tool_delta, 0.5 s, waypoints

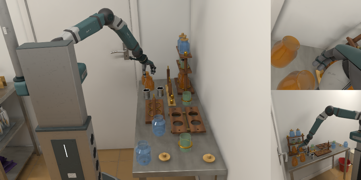R 40 721 1751, 0 100 0, 72 0 69, 64, tips 15 7 124, 24 86 125, 6 86 125. Base. Camera 847, -4 43 90, 100 9 0

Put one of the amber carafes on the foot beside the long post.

R499500530499499500499t500500500i500501500m500500500 B500500500
